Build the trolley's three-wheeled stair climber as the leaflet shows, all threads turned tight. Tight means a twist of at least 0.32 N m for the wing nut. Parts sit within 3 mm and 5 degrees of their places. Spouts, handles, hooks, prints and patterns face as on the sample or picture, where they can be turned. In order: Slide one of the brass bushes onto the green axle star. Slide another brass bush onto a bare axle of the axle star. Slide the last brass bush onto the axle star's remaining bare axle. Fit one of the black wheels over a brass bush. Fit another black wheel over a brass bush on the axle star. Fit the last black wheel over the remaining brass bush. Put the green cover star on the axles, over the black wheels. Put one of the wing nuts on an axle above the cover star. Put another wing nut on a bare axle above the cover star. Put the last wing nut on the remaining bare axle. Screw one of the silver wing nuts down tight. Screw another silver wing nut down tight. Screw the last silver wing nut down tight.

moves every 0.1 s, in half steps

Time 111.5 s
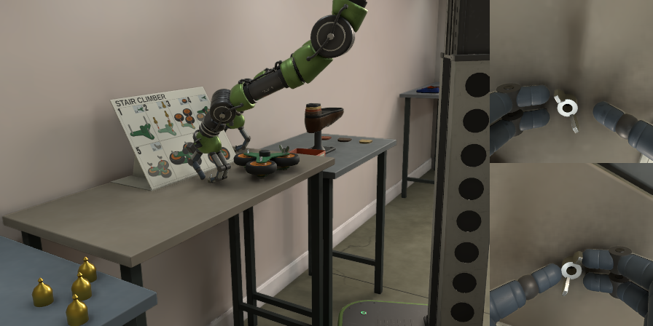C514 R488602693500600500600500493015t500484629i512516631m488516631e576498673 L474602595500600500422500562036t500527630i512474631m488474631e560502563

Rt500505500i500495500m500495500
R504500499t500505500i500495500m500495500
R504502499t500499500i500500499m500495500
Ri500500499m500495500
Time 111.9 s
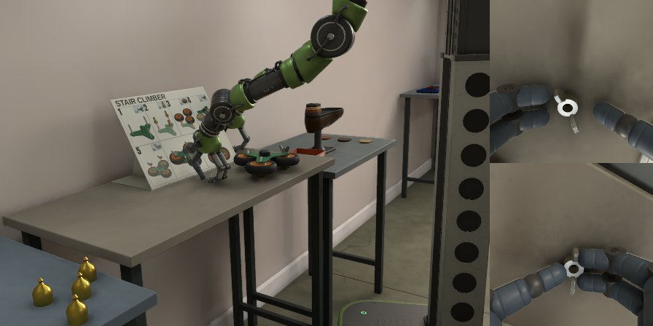C514 R488602693500600500600500493008t500487630i512513631m488511631e576498673 L474602595500600500422500562036t500527630i512474631m488474631e560502563

Rt500503499i500498499m500499499
Rt500506498i500496499m500499499
R502500498
R502502498
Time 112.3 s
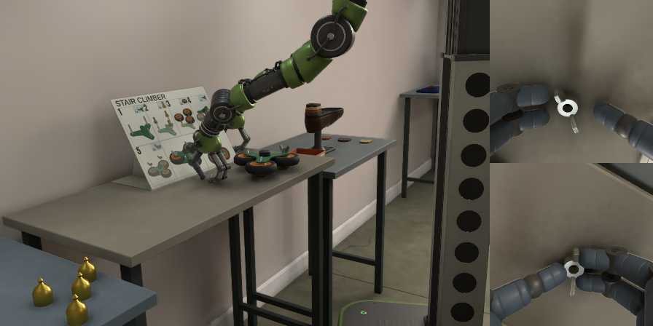C514 R488602693500600500600500493008t500487629i512514631m488511631e576498673 L474602595500600500422500562036t500527630i512474631m488474631e560502563

Rm500498498
hold
R504502499
hold
hold
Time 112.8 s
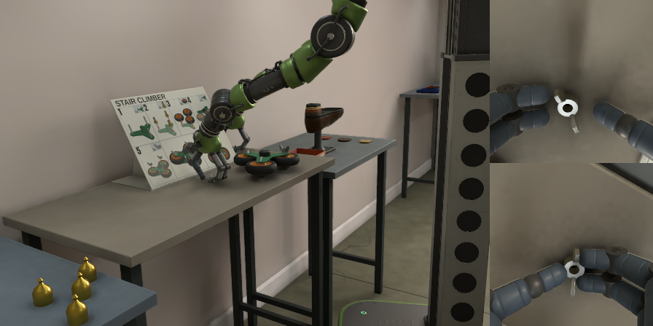C514 R488602693500600500600500493008t500488629i512514631m488511630e575498673 L474602595500600500422500562036t500527630i512474631m488474631e560502563

R504484499
R504464499
R505428495500498502500 L502498500
R506396489500496502500
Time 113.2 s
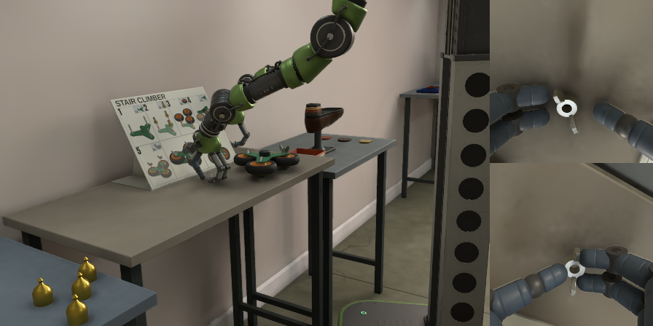C514 R488596693500600500600500494008t500488629i512514632m488511631e580501672 L474602595500600500422500562036t500527630i512474631m488474631e560502563

R511376474500490500500
R514370456500486500500
R519380432500480500500
R523396409500474500500
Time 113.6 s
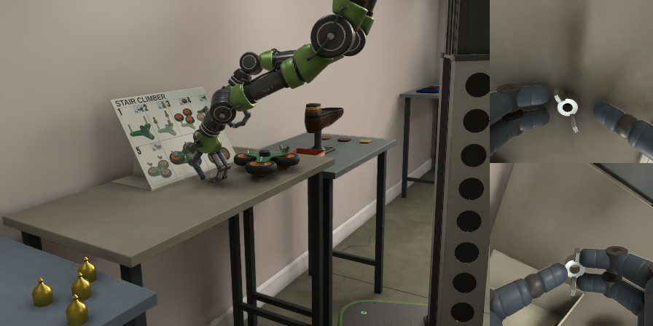C514 R490576686499600500600501502008t500488629i512514632m488511631e591506668 L474602595500600500422500562036t500527630i512474631m488474631e560502563

R527422387500470498500
R530446371500468498500t500503499i500494497
R534470364500468498500
R535488358498466500500
